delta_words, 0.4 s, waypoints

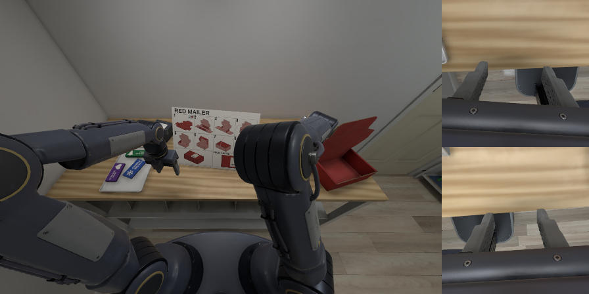R 291 506 332, 0 100 0, 100 0 0, 55. L -220 531 332, 1 100 0, 99 -1 -14, 70. Base. Head 0 49. Camera 668, 0 75 66, 100 0 0

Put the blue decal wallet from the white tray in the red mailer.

R right 0 tipaway 0 L right 0 tipaway 0 B503527496
